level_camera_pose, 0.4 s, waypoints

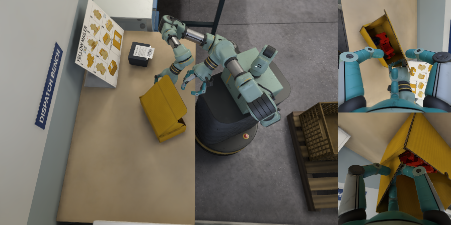R -44 1151 555, -55 75 -38, 53 -4 -85, 4, tips 0 -18 130, 4 -3 134, -5 -3 133. L 93 999 493, -61 68 -41, -57 -73 -38, 53, tips 0 34 136, 30 -17 136, -31 -17 136. Base. Camera 1278, 1 94 35, 100 -1 0
R489788389445575462553496415004t500500500i500500500m500500500 L523750373439568459443427462053t500500500i500500500m500500500 B500500500

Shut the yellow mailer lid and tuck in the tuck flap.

R489788389446575463553497415017t500508495i478493480m523493481 L512758365436570469437429469041t500496497i493504497m508504497
